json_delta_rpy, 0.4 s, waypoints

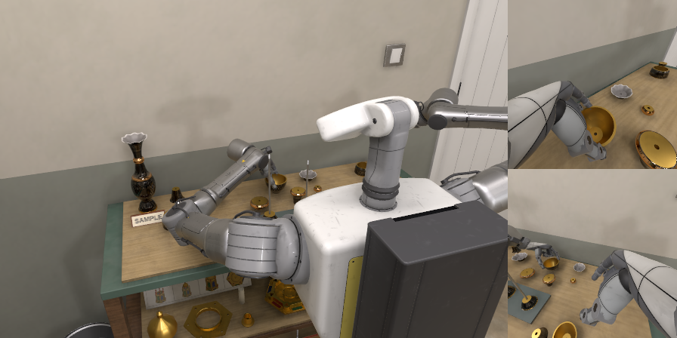R 530 -325 1035, 0 50 -87, 100 0 0, 41, tips 12 11 134, 16 90 135, 7 47 80, -11 43 71. L 736 -28 850, -17 -47 -87, -94 34 0, 53, tips 11 -2 134, 17 -95 136, 7 -48 68, -11 -46 61. Base. Camera -466 381 1593, 85 -23 -48, -27 -96 -3

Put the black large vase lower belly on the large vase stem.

{"right": {"position": {"x": 0.1, "y": 0.0, "z": 0.0}, "rotation": {"roll": -0.1, "pitch": 0.0, "yaw": 0.0}, "grip": 0.40, "thumb": {"thumb_x": -0.3, "thumb_y": 0.1, "thumb_z": 0.0}, "index": {"index_x": 0.0, "index_y": 0.1, "index_z": 0.0}, "middle": {"middle_x": 0.0, "middle_y": 0.0, "middle_z": 0.1}, "ring": {"ring_x": 0.0, "ring_y": 0.1, "ring_z": -0.3}}, "left": {"position": {"x": -0.3, "y": 4.4, "z": 56.4}, "grip": 0.37, "thumb": {"thumb_x": 1.9, "thumb_y": -38.0, "thumb_z": -3.7}, "index": {"index_x": 2.2, "index_y": 35.9, "index_z": -5.9}, "middle": {"middle_x": 0.0, "middle_y": 0.4, "middle_z": 0.3}, "ring": {"ring_x": 0.0, "ring_y": -0.8, "ring_z": -0.4}}}
